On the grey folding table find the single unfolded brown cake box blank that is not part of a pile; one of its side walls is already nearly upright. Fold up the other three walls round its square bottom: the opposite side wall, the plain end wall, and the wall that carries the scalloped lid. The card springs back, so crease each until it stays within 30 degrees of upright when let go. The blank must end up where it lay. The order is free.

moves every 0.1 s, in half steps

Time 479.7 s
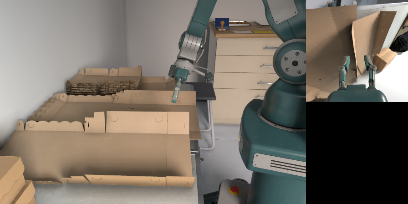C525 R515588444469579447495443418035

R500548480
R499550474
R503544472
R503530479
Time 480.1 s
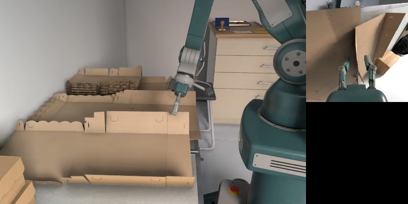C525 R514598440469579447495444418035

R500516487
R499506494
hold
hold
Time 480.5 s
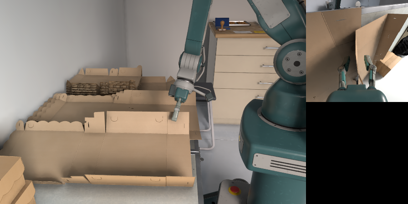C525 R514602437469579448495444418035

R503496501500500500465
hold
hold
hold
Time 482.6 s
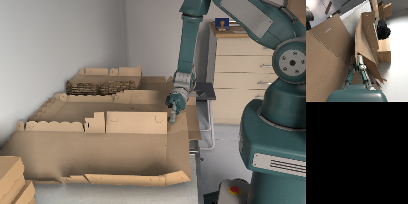C525 R513606442475542413456415472000

R498496501491510467500
R497496499493510466500
R497496499495512465500
R497496499495512465500
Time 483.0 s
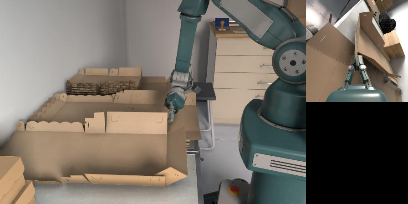C525 R513606442479543412433428481000

R498496501493512466500
R498496501493512466500
R497496499496514467500
R497496499496514467500
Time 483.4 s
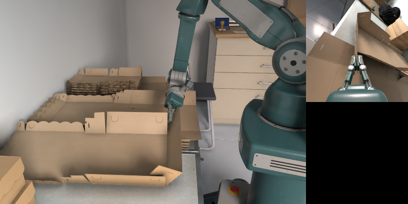C525 R512605442481543412416447492000

R499498498496514467500
R500498500496514467500
R500498500497514464500
R499498498497514464500
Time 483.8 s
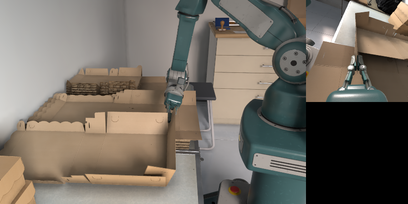C525 R511605442484544412404471503000

R499496498498516466500
R500496500498516468500
R500498500498516468500
R502498499499516470500
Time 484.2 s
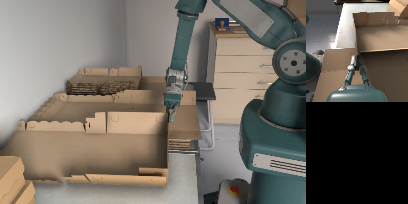C525 R511605442484546413401496516000

R502498499500514476500
R502498499501510484500
hold
hold
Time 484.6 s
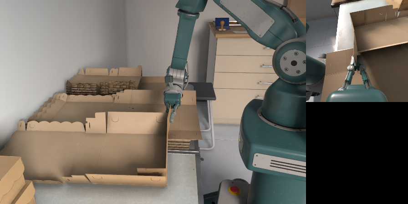C525 R511605442483547413403505522000

R502498499501500497539
hold
hold
R502498499
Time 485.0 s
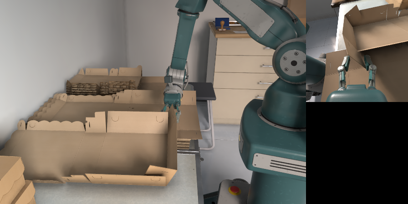C525 R511605442484547413403506522043

hold
hold
R503496501
R504492509
R505486520
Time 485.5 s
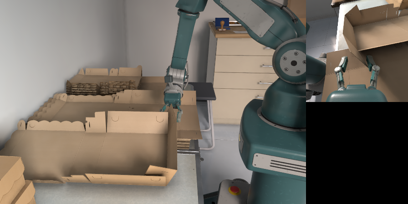C525 R511604443484547414403506522045

R502476534502502499500
R498466545504504494500
R478454539509512481500
R454450523515522467500
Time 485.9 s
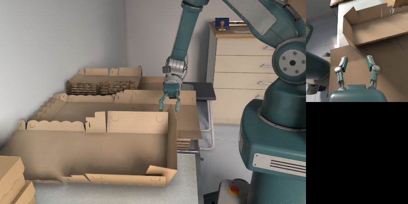C525 R509597451483552416404512527045

R433450508522530457500
R421452501524534452500
R418458494525536449500
R417464492524536447500
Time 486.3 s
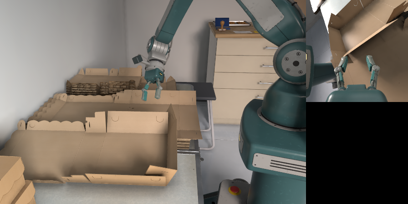C525 R493588452487571431423537552045

R418472489525536449500
R418478489527538448500
R419486486525538449500
R420494484525536449500
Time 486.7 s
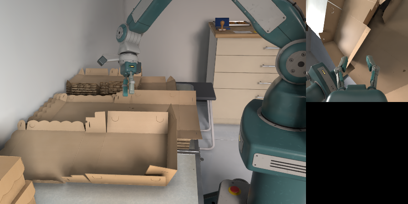C525 R476583450499584446454548575045

R422500483525536449500
R424508482523536450500
R434518480520530458500
R451524480516524468500
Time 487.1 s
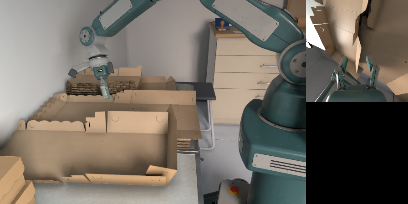C525 R457585445522589460497542591045

R475522483510514482500
R493520490
hold
hold
